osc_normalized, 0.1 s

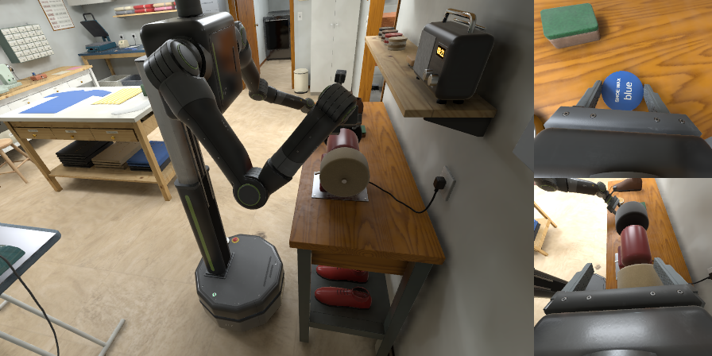R 479 -96 1213, 0 79 -61, 100 0 0, 110. L 483 504 866, 64 -27 -72, -38 -92 1, 75. Camera 459 -817 1553, -22 78 -59, 97 20 -9

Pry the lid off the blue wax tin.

[0.000, 0.000, 0.000, 0.000, 0.000, 0.000, -1.00, 0.000, -0.003, 0.001, 0.000, 0.000, 0.000, -1.00]
